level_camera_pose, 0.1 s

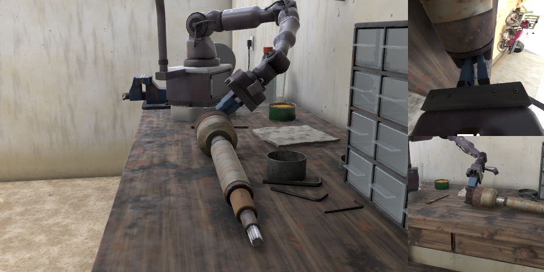R 45 194 1020, -76 65 -3, -64 -75 -14, 9. Camera 1169, -1 25 97, 100 2 0
R511548505424565497436425486009

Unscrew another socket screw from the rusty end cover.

R512549505413548494453413487000
